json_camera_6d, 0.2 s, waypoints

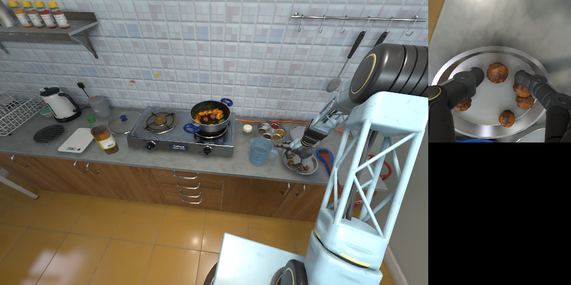R 465 109 991, -3 61 79, -38 -74 55, 44, tips 0 -35 176, 30 125 157, 0 32 178, -30 125 157. Base. Head 16 48. Camera 845, 0 -67 -74
{"arm": {"position": [0.465, 0.109, 0.991], "rotation": [-0.923, 0.285, -0.259, -0.384, -0.740, 0.553], "gripper": 0.044, "thumb": [0.000, -0.035, 0.176], "index": [0.030, 0.125, 0.157], "middle": [0.000, 0.032, 0.178], "ring": [-0.030, 0.125, 0.157]}, "base": [0.000, 0.000, 0.000], "head": [0.275, 0.832]}

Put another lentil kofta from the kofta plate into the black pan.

{"arm": {"position": [0.465, 0.115, 0.996], "rotation": [-0.923, 0.287, -0.258, -0.385, -0.740, 0.551], "gripper": 0.043, "thumb": [0.000, -0.034, 0.176], "index": [0.030, 0.126, 0.156], "middle": [0.000, 0.033, 0.178], "ring": [-0.030, 0.125, 0.157]}, "base": [0.000, 0.000, 0.000], "head": [0.275, 0.832]}
